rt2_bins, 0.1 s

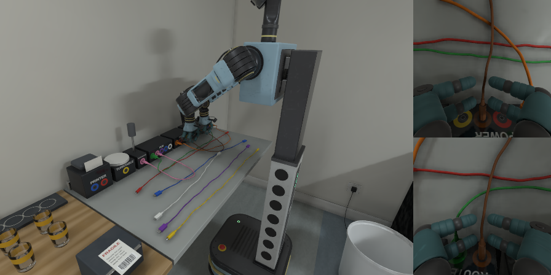R 449 -180 18, -7 -10 -99, -1 99 -10, 14, tips 19 -15 109, 19 15 109, -19 16 109, -19 -15 109. L 448 -8 23, -7 0 -100, 0 100 0, 16, tips 19 16 109, 19 -16 109, -19 -16 109, -19 17 109. Base. Camera -230 947 566, 47 -79 -40, -85 -52 2

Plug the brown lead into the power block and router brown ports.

0 124 128 133 128 128 123 222 128 128 128 128 128 128 128 127 128 128 128 128 125 129 133 128 128 132 218 128 128 128 128 128 128 128 128 128 128 128 128 128 128 128
